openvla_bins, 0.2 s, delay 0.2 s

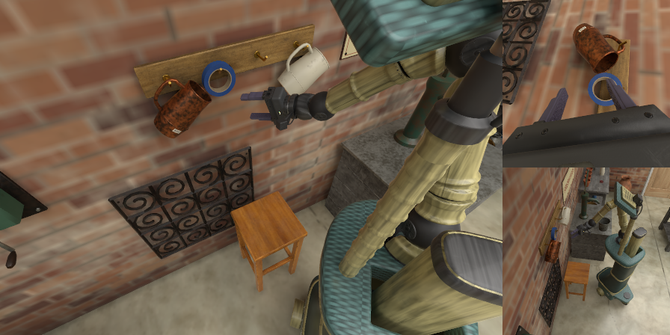R -4 -188 736, -89 -11 45, -34 -51 -79, 72. Camera 1706, -5 -66 -75

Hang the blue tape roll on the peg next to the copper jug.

done
